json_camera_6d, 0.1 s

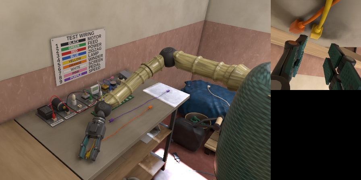R -211 289 947, -22 84 -49, 98 17 -14, 42. Base. Camera 773, 7 -87 -50
{"arm": {"position": [-0.211, 0.289, 0.947], "rotation": [0.039, 0.513, 0.858, 0.976, 0.165, -0.144], "gripper": 0.042}, "base": [0.000, 0.000, 0.000]}

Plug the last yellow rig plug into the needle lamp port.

{"arm": {"position": [-0.213, 0.289, 0.953], "rotation": [0.039, 0.513, 0.858, 0.976, 0.166, -0.144], "gripper": 0.042}, "base": [0.000, 0.000, 0.000]}
